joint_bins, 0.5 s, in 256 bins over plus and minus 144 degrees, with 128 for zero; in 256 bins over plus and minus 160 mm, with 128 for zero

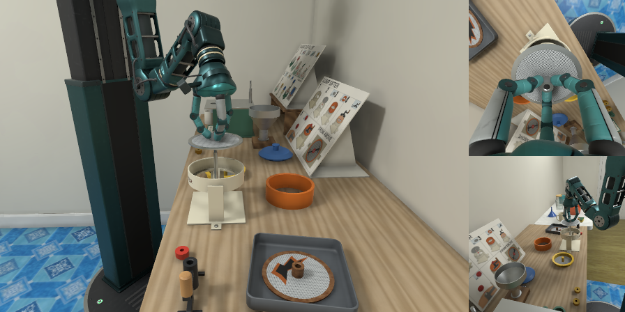R joints 3 0 131 -18 -94 -159, 396 -52 203, 0 0 -100, -85 52 0, 15, tips 0 -15 151, 14 8 151, -14 8 151. Torso joints 755. Base. Camera 845 -573 412, -56 74 -36, 80 60 0

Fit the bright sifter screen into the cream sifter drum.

128 125 124 128 135 130 0 128 128 128 128 128 127 128 128 128 128 128 128 128
